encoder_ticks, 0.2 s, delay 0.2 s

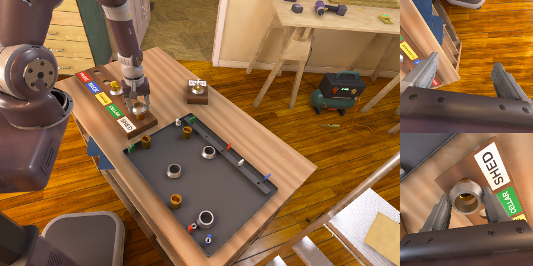R joints 29 36 49 86 1 9 -42, 351 -353 894, 0 0 -100, -21 98 0, 56. L joints -24 11 23 117 0 30 24, 345 58 1100, 0 0 -100, 0 100 0, 94. Torso joints 850. Base. Camera -358 -466 1555, 64 -13 -76, -11 -99 7
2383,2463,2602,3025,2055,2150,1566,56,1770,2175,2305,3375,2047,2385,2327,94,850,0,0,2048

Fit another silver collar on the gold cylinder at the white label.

2382,2473,2602,3017,2054,2147,1567,45,1770,2175,2304,3375,2048,2385,2326,94,850,0,0,2048
